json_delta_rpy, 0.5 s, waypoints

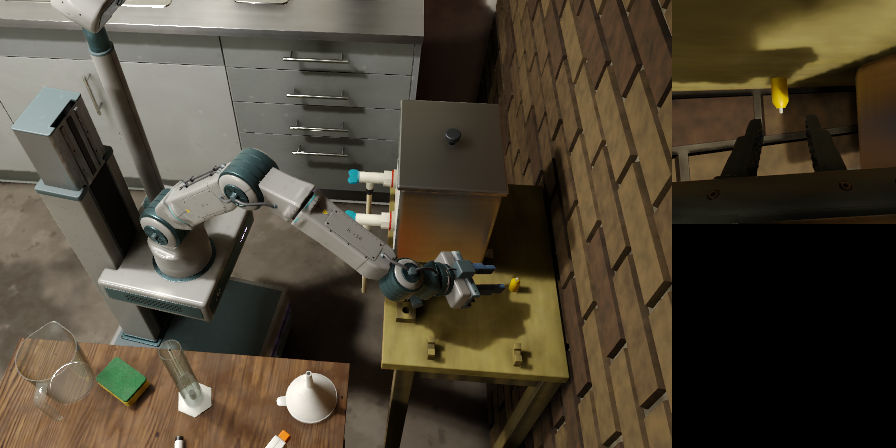R 823 -40 916, 81 45 -37, -49 87 -1, 38. Base. Camera 696 -789 2021, -16 58 -80, 97 25 -2

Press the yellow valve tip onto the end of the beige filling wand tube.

{"arm": {"position": {"x": 21.3, "y": 8.2, "z": -15.9}, "rotation": {"roll": 0.7, "pitch": -0.4, "yaw": -0.1}}}
